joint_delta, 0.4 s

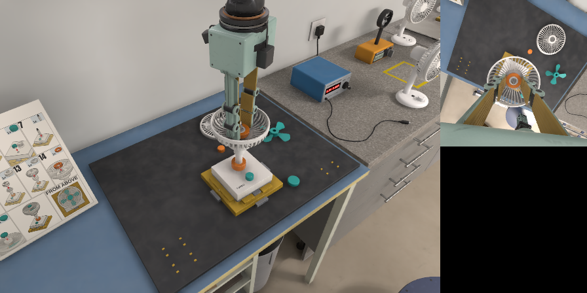R joints 56 34 88 0 57 -166, 492 -682 216, 0 0 -100, -94 -34 0, 44. Torso joints 53. Camera 850 -235 689, -40 -60 -69, -82 57 -2

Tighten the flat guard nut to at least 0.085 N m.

R500500500500499801496
